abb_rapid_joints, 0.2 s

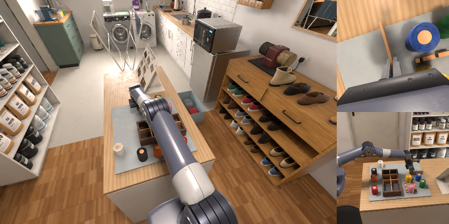R joints -10 81 23 -4 57 10, 799 113 40, 33 0 -94, 2 -100 0, 5. Torso joints 580. Base. Camera 21 130 749, 68 -21 -70, -29 -96 0
MoveAbsJ [-9.5,80.7,23.5,-3.6,56.8,9.9], vmax, fine, tool0;
g_MoveTo 5.2;
Set_torso [579.7];
Set_base [0.0,0.0,0.0];

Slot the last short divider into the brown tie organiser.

MoveAbsJ [-9.5,79.5,23.9,-3.6,57.5,9.9], vmax, fine, tool0;
g_MoveTo 0.2;
Set_base [0.0,0.1,0.0];
